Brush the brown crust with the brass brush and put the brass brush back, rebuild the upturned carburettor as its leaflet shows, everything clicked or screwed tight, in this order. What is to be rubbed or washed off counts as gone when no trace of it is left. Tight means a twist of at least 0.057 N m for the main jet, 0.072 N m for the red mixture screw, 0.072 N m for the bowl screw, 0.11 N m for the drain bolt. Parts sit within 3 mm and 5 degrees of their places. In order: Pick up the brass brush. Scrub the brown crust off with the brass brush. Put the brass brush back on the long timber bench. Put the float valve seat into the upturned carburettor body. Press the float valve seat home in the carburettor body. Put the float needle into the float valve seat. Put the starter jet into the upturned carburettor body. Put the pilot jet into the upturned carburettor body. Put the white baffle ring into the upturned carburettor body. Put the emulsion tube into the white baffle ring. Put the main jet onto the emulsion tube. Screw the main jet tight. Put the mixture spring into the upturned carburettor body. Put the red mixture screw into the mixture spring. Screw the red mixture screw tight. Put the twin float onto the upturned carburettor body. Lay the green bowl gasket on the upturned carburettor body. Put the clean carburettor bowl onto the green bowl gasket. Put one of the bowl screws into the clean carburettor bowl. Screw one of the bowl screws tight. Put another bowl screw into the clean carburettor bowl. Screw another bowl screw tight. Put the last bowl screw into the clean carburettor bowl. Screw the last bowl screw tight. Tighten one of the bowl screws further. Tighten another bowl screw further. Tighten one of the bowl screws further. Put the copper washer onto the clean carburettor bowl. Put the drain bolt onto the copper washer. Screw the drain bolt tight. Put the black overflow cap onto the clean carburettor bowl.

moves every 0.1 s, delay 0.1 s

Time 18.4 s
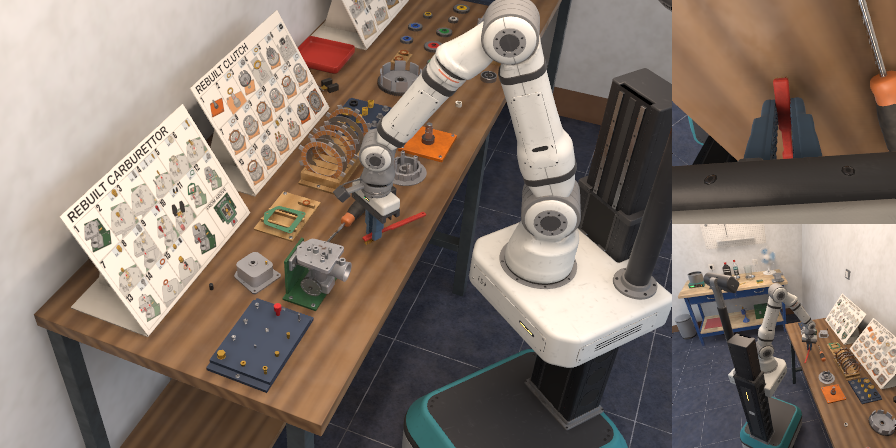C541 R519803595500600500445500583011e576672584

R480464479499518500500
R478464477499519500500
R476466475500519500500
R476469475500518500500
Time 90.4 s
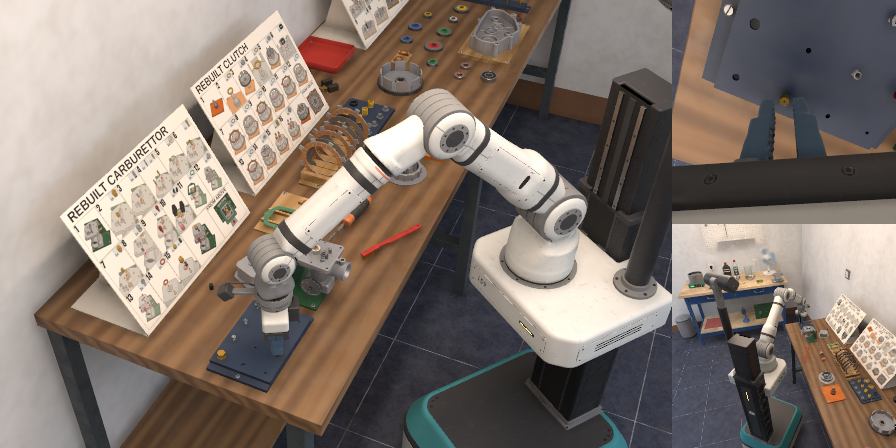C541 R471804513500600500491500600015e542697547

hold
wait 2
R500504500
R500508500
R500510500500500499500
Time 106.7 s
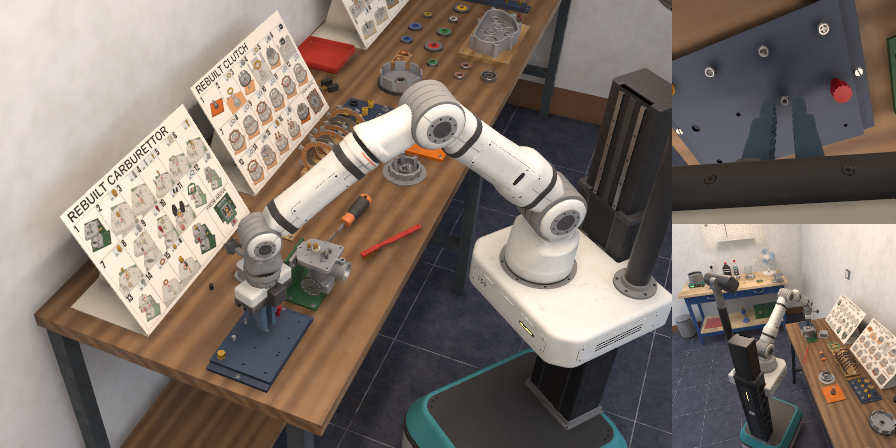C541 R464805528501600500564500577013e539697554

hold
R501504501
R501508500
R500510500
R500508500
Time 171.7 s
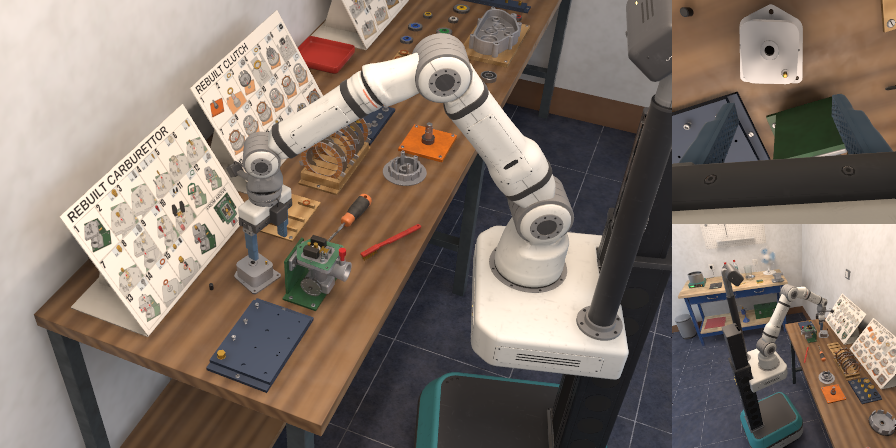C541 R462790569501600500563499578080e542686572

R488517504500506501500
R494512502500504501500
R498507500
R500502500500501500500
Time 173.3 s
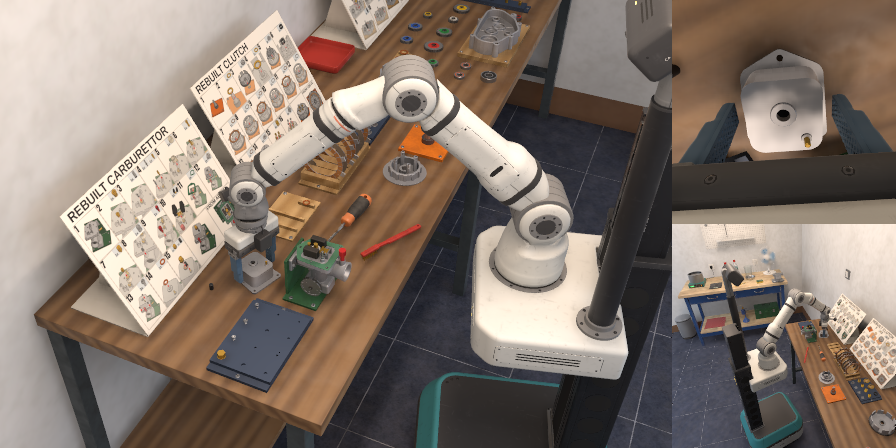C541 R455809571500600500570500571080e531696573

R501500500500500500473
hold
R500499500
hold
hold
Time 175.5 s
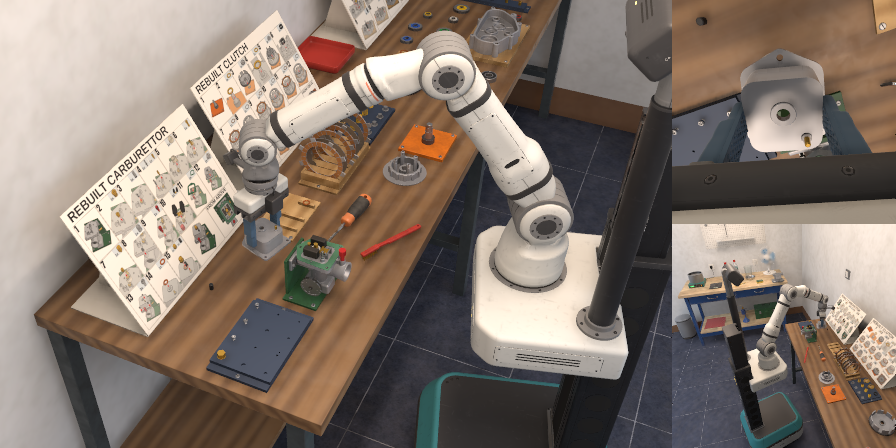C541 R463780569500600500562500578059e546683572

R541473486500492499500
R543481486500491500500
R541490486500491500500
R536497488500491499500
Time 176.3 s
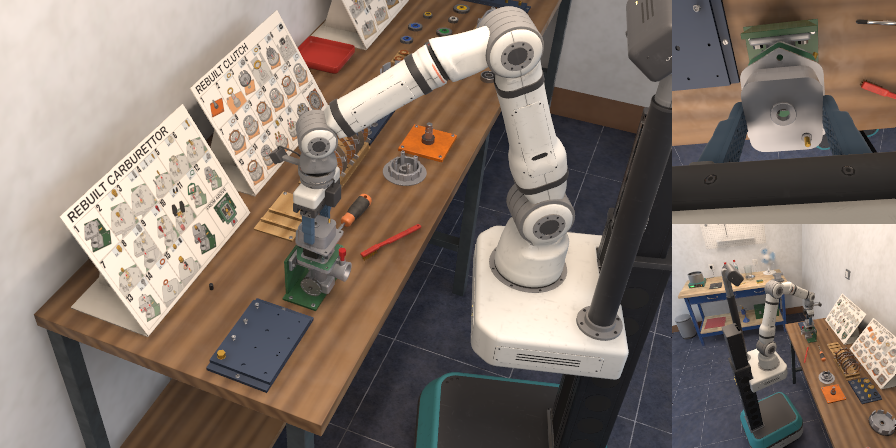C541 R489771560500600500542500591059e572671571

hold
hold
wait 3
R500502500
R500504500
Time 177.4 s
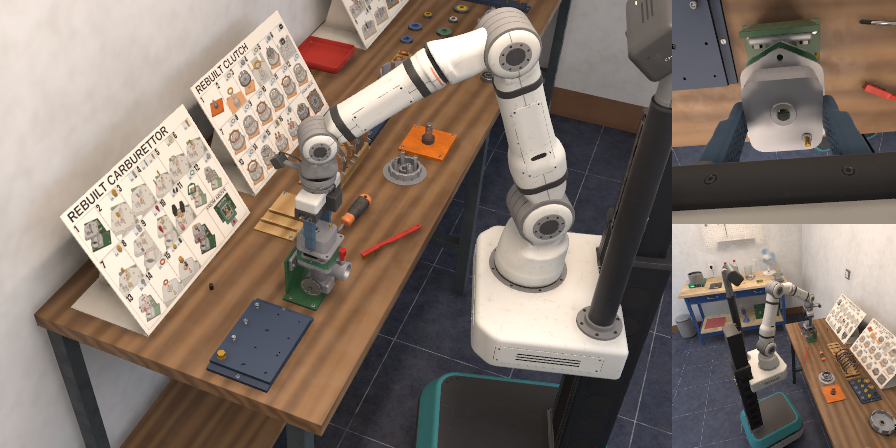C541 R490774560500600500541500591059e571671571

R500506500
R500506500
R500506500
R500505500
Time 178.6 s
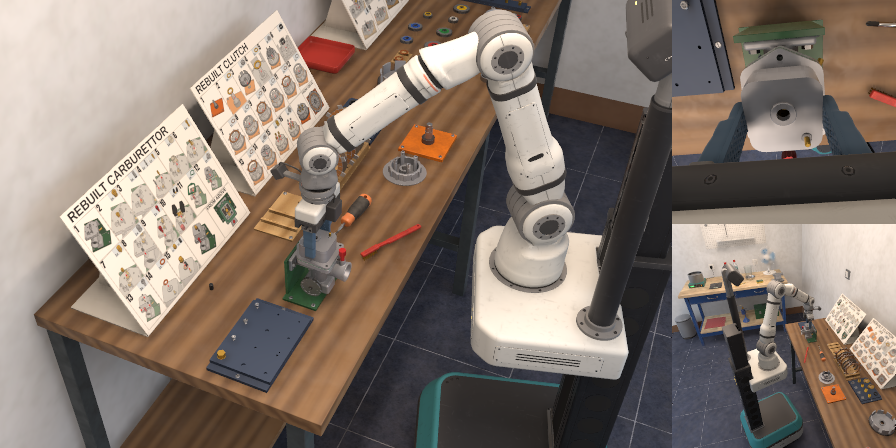C541 R489780560500600500541500591059e568672570

hold
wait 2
R500501500
R500502500
hold
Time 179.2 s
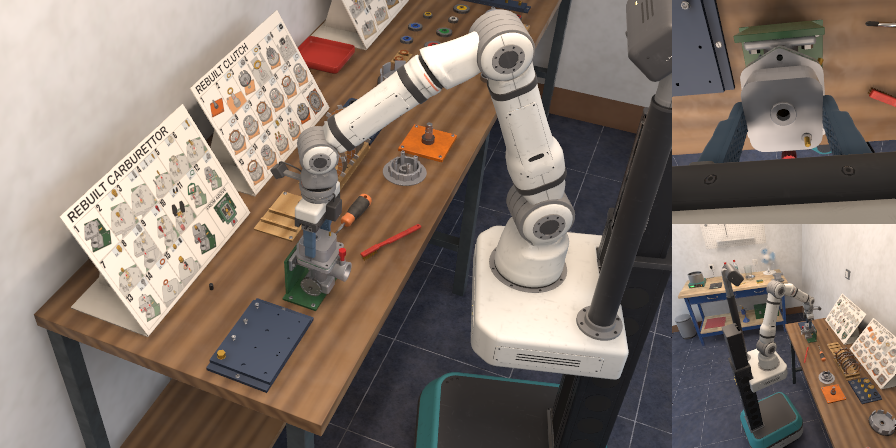C541 R489780560500600500541500591059e568672570

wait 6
R500500500500500500510
hold
hold
hold
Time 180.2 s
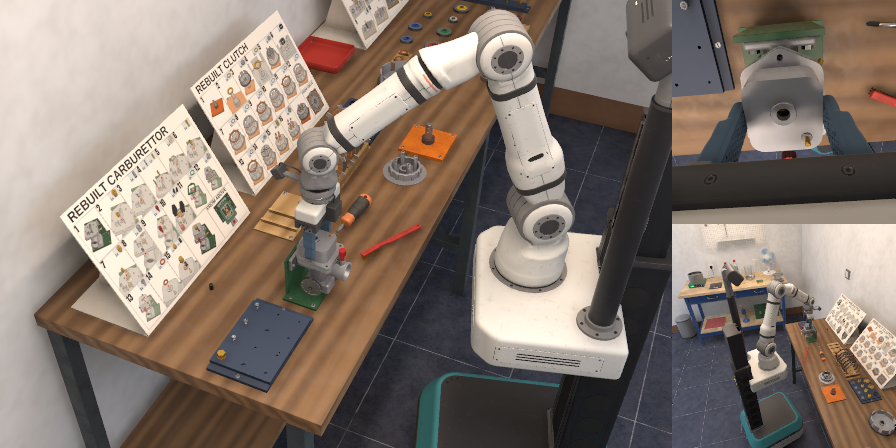C541 R489780560500600500542500591065e568672570

hold
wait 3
R501493500
R501486500
R500479500
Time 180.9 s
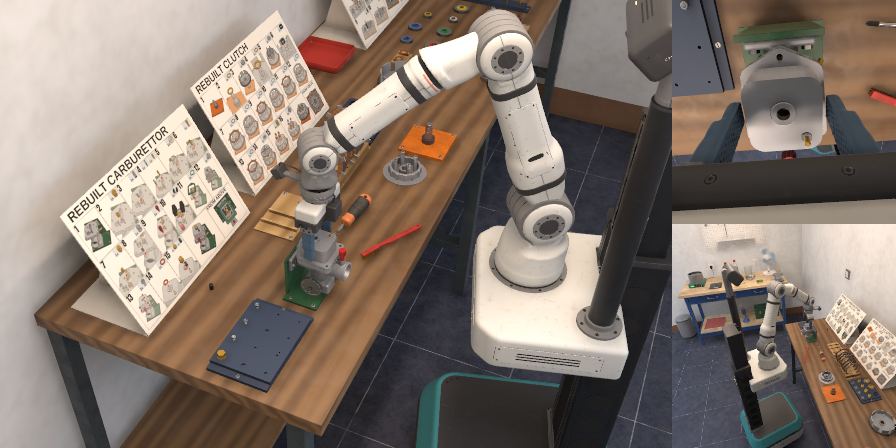C541 R489779560500600500542500591069e568672570

R499478499500500500460
R492482493500503500460
R485488485500506500460
R475500475500507499460
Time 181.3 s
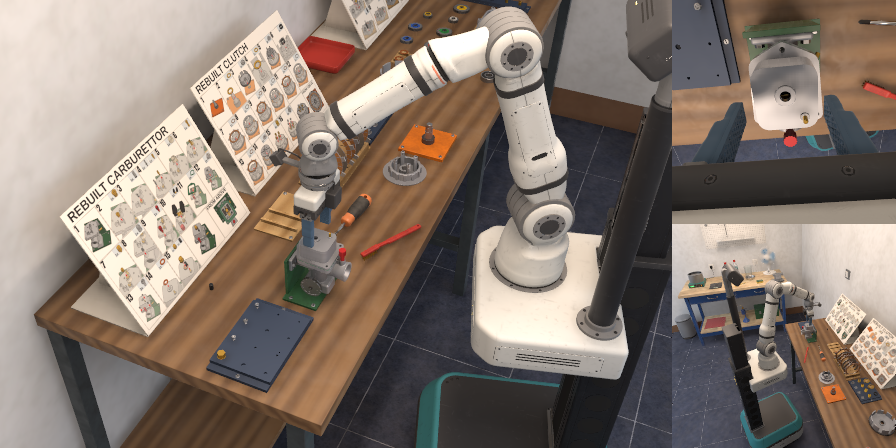C541 R488771559499600500543500590062e571671570

R467508469500507499464
R464515466499506500500
R464519466499505501500
R465522467500505500500
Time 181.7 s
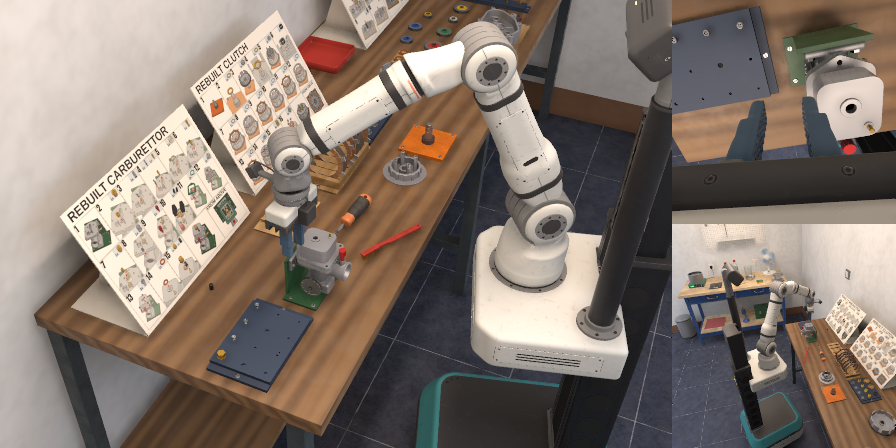C541 R476773547501600500552499586026e559676565

R466524467500505500500
R467527469499505500500
R469529470499505501500
R471533473499505501500
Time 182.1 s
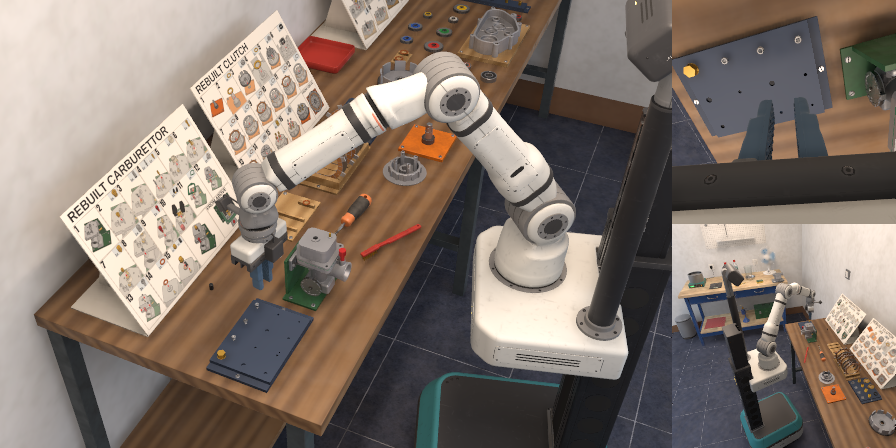C541 R462783533501600500558499582017e543687557

R475536476500505500500
R482534483500505500500
R489529489499504501500
R495520495499503501500
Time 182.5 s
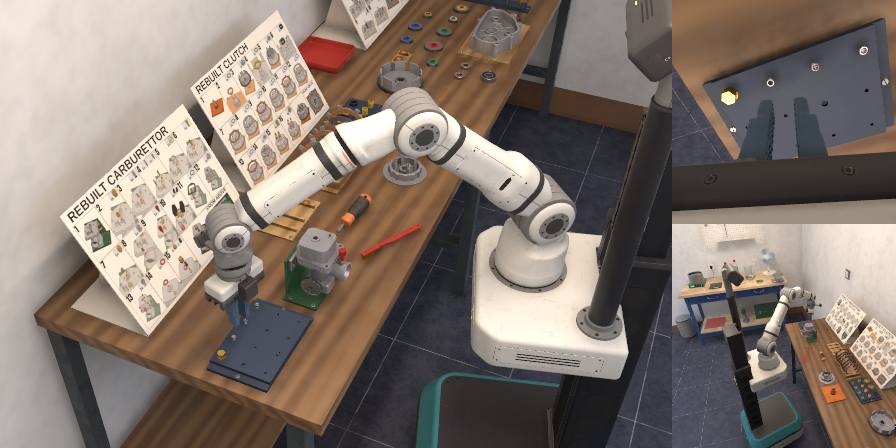C541 R451798523502600501564498577017e531700550

R498512498
hold
R500501500
hold
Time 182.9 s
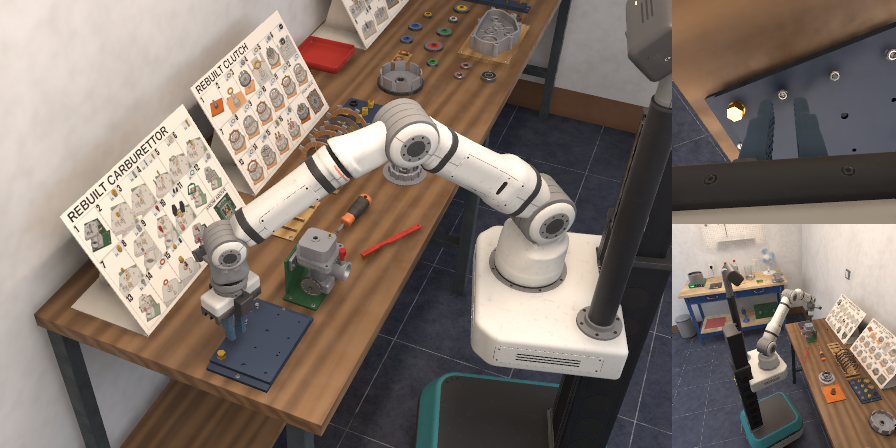C541 R450804522501600500566499575017e528703549

hold
hold
R500504500500501500500
R500508499
R500510499
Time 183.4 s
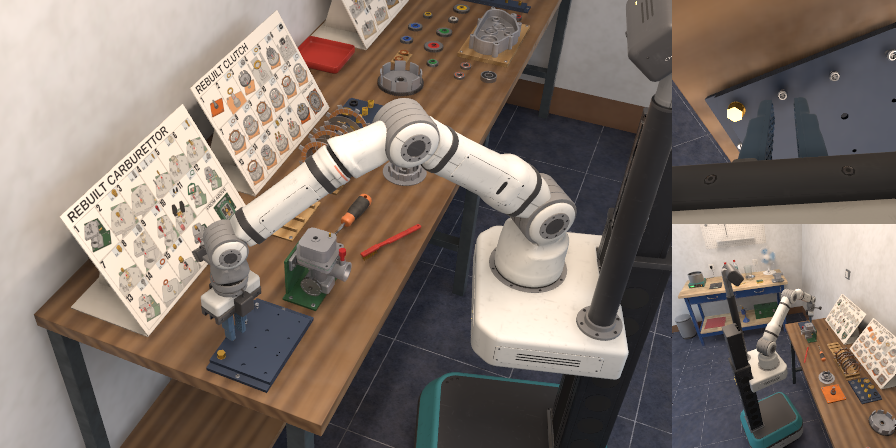C541 R450804522501600500566500575017e528703549

R500508500
hold
hold
R500500500500500500494
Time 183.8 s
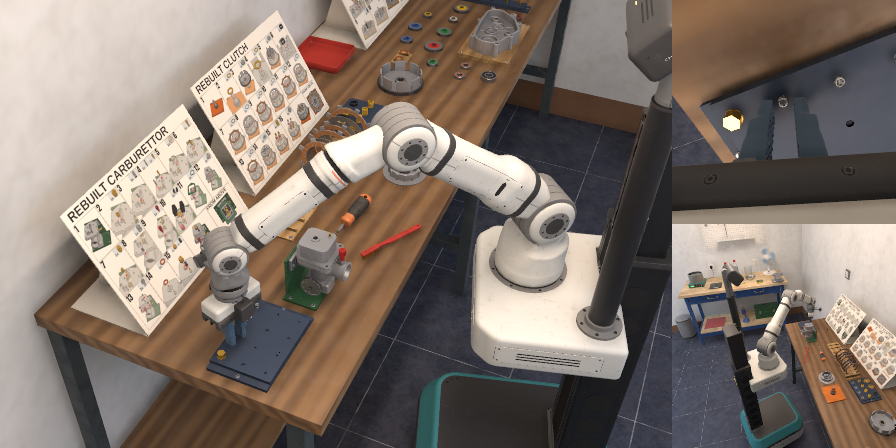C541 R450808522501600500566499575017e527705549

hold
hold
R500499500500500500495
R500499500500500500497
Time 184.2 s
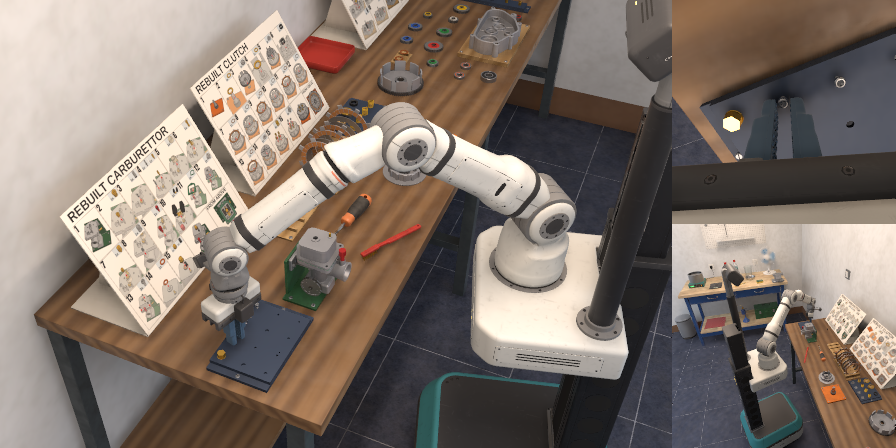C541 R450808522501600500566499575009e527705549

R500500500500500500497
hold
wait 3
R501494500
R502488501
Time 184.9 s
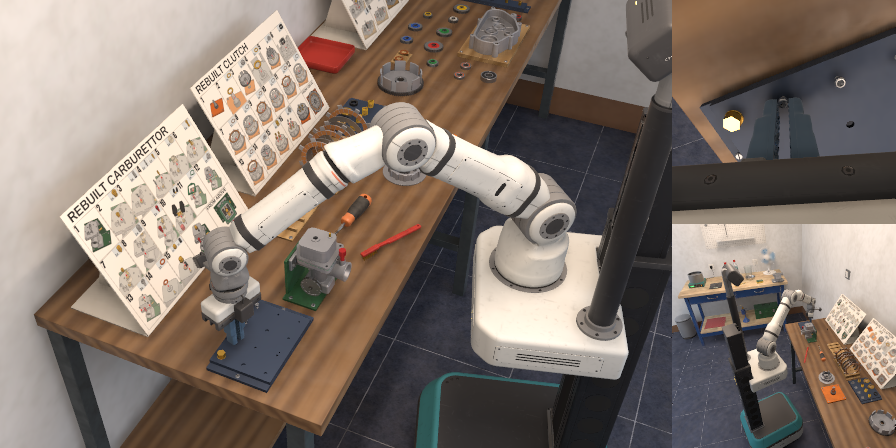C541 R450808522501600500566499575008e527705549

R507480503500499500500
R514476508
R524469514500499500500
R534466519
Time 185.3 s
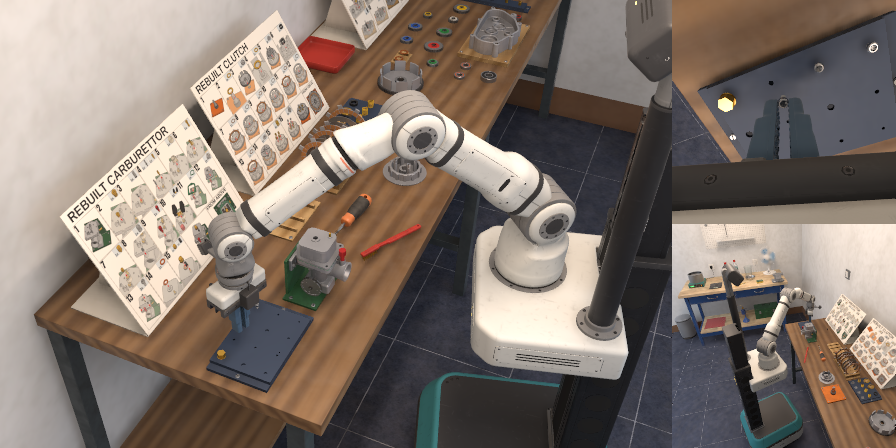C541 R454799524501600500566499575008e531700550

R540466522500499500500
R541468524
R542469525
R543471525501499500500
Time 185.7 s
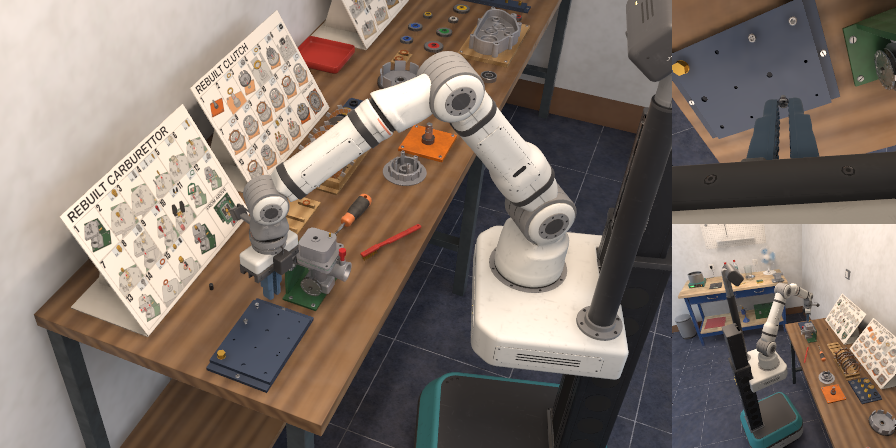C541 R470785533500600499565500576008e546685557

R544473524
R543475524
R538480522500499499500
R531487519
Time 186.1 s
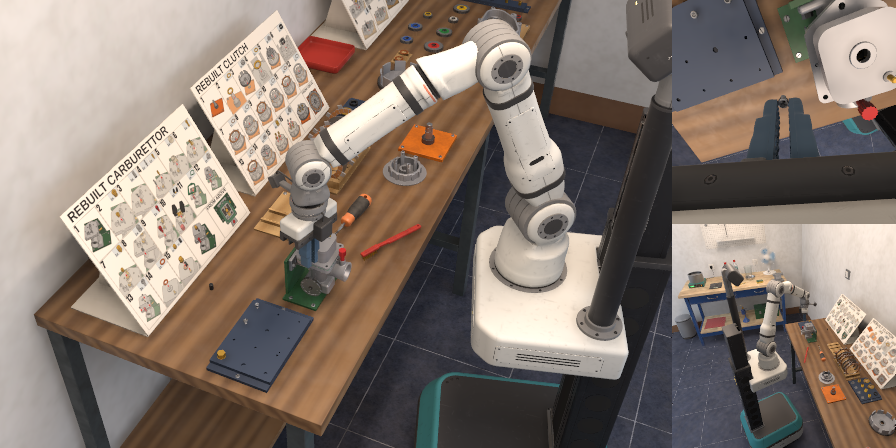C541 R488774543500600500564500577008e565674565

R520502512
R510514506
R503519502
R501517500
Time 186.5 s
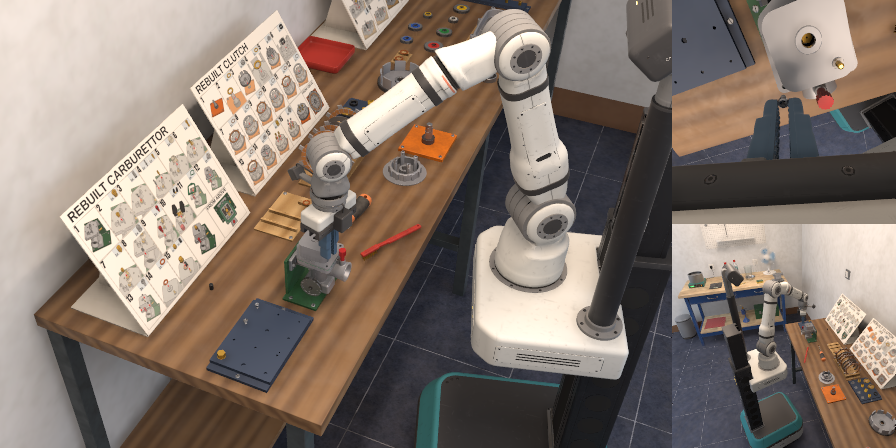C541 R495776548500600500563500577008e574671568

R501510500500499500500
hold
hold
hold
hold
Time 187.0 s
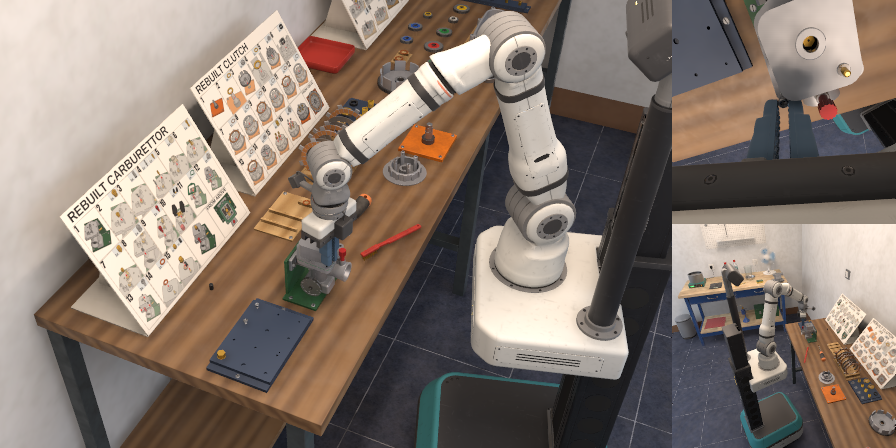C541 R495779548500600500563500578008e572671567

R499501500
hold
R500503500
R500504500
R500504500
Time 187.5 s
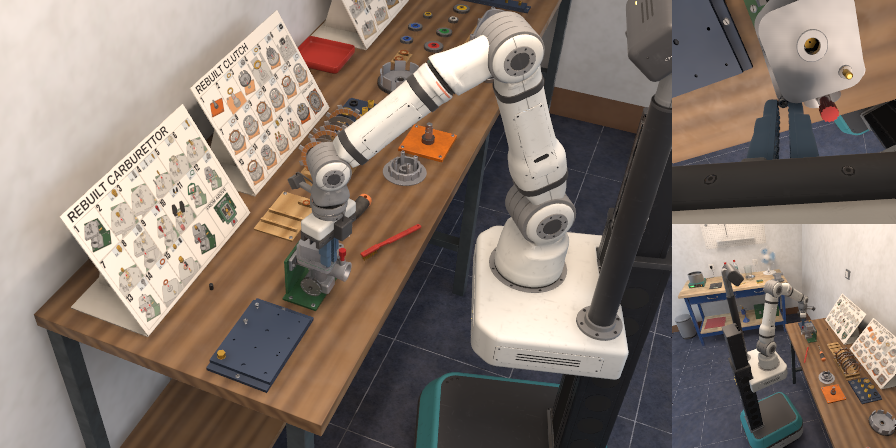C541 R495780548500600500563500578008e571671567

R500504500
hold
hold
hold
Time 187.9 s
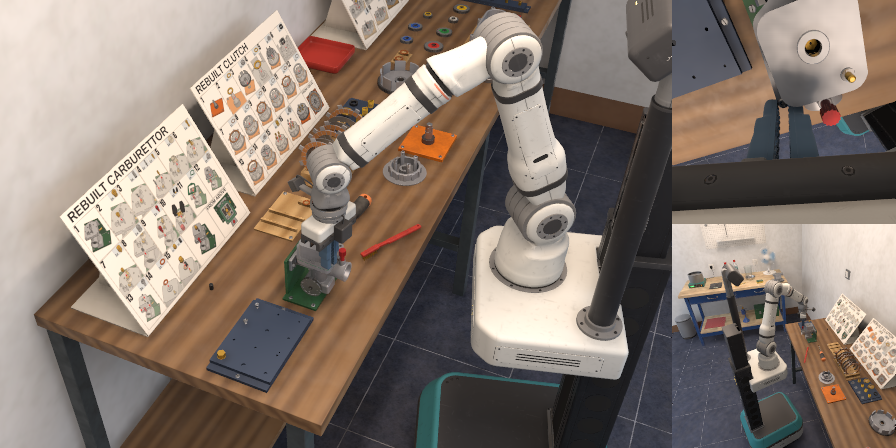C541 R495782548501600500563500578008e570672567

R500501500
R500503500
R500503500
R500502500
hold
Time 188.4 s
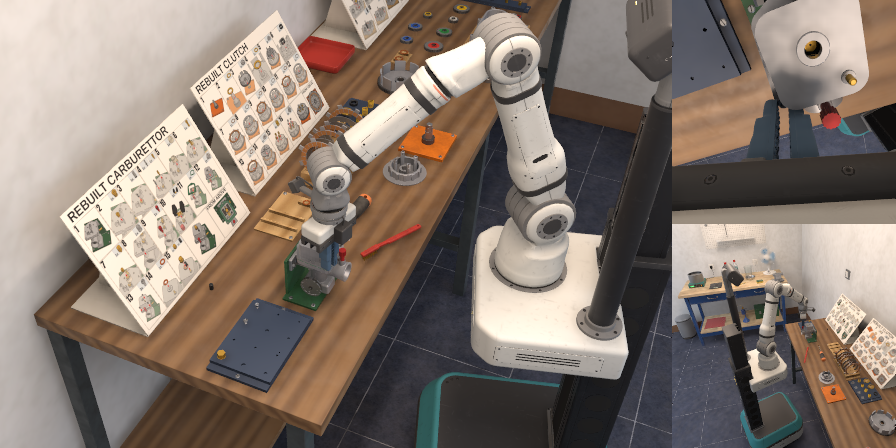C541 R495783548501600500563500578008e570672567

hold
hold
R500500499500500500506
hold
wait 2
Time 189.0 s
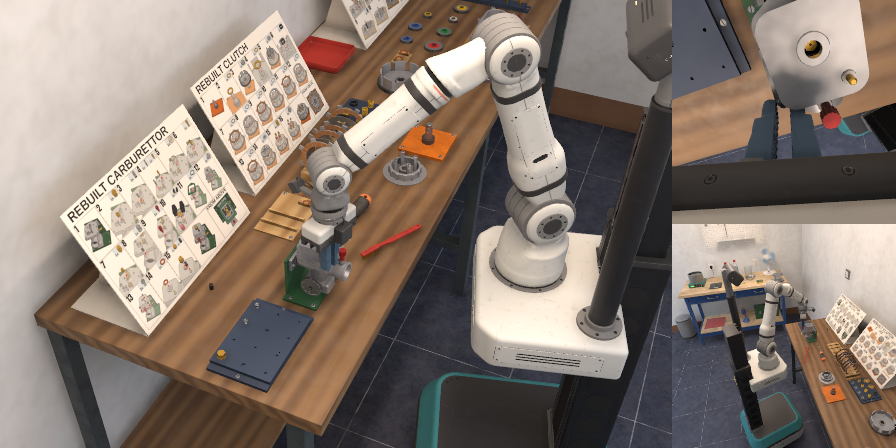C541 R495783548501600500563500578014e570672567

hold
hold
R500497500
R500495500500499500486
R500496498500494500500
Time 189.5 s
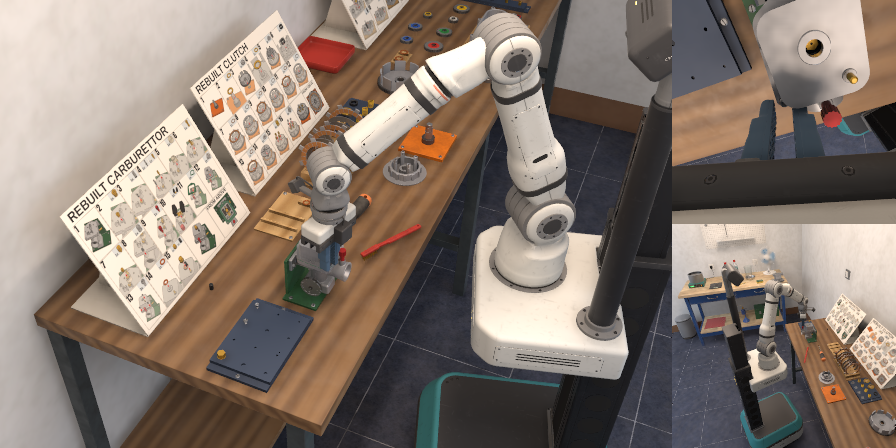C541 R495782548501600500563500578014e570672567

R500499495500488500500
R499500494500485500500
R499500494500485500500
R500500494500485500500
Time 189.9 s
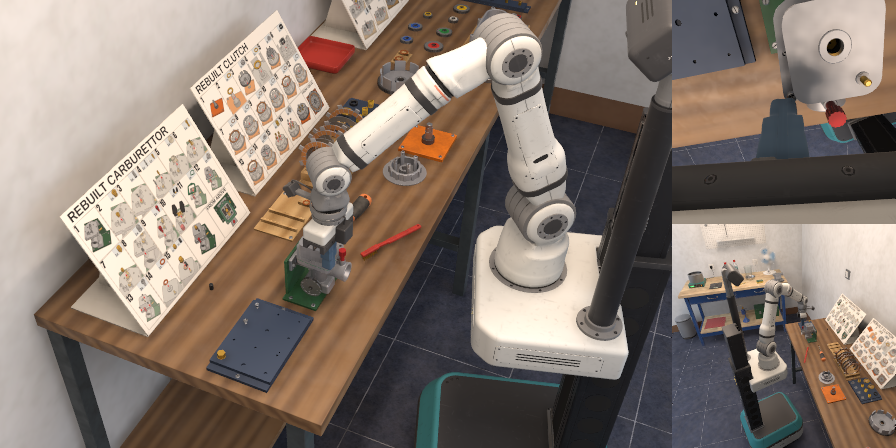C541 R495781546501600500549500587000e570672566

R500501493500485500500
R500501494500484501500
R499501495500485500500
R500503498500491500500
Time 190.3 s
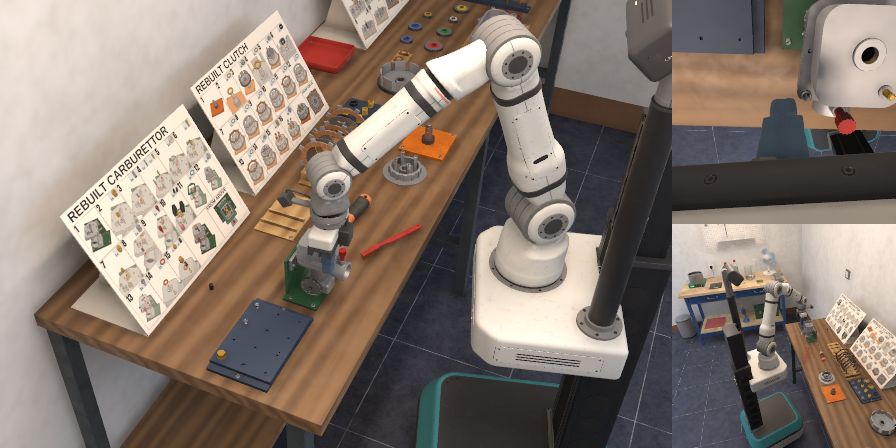C541 R495782543500600500528500596000e570672565

R501506502
R502505508
R502502512
R494500510
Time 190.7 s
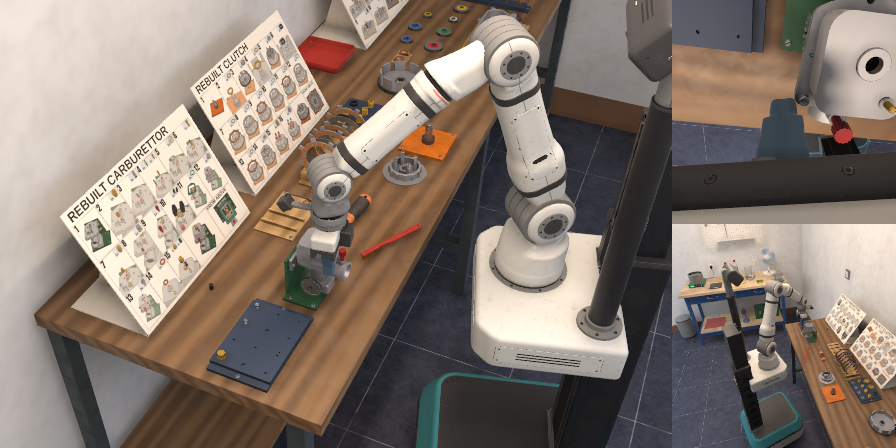C541 R495784545500600500523500597000e569672565

R487500508
R487500503
R493500497
R505499494
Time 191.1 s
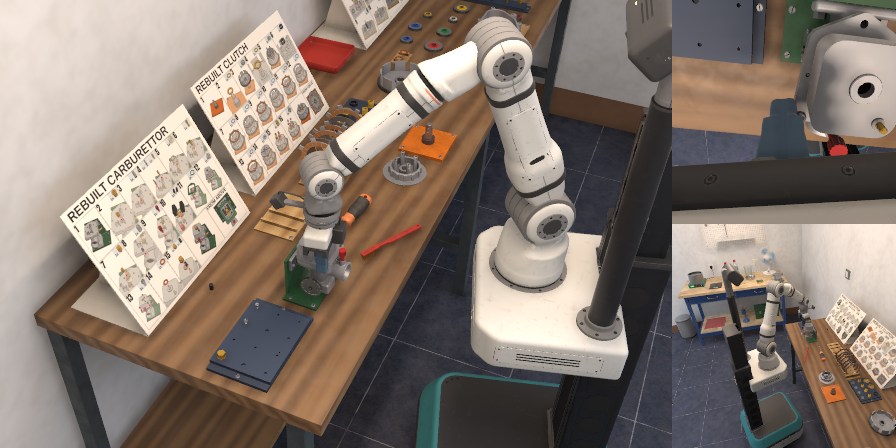C541 R491784546500600499523501597000e567673566

R514499494
R513499502
R505500508
R493500509
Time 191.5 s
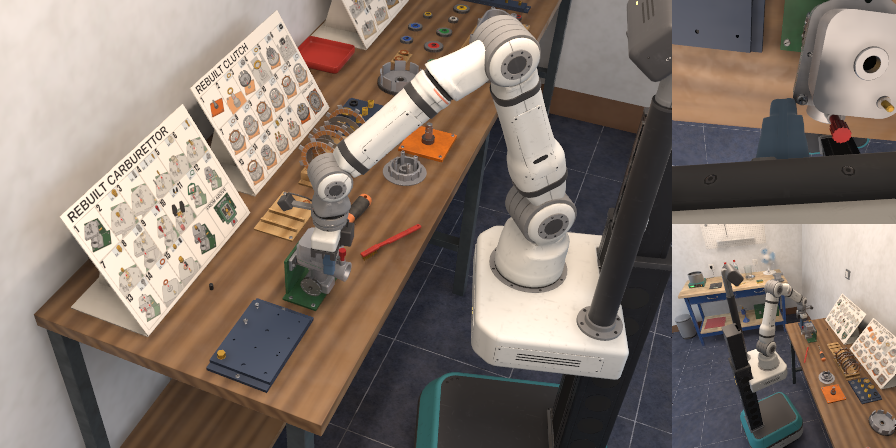C541 R496784545500600500523500597000e569672565

R486500508
R486500503
R493500497
R505500494
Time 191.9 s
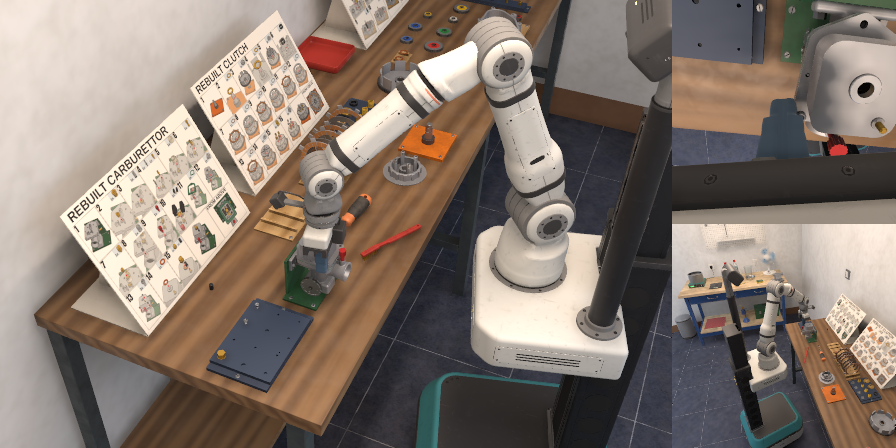C541 R491784546500600499523501597000e567673566

R514500494
R513500502
R505500508
R493500509
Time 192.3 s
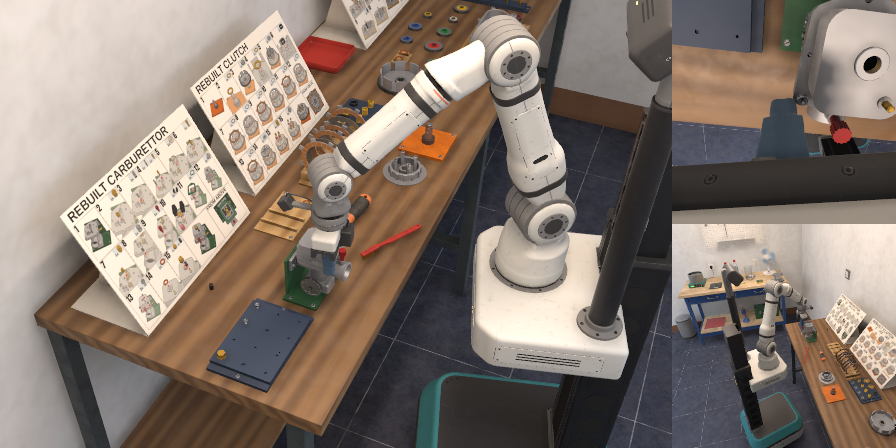C541 R496784545500600500523500597000e569672565

R486499508
R486499503
R493499497
R505499494
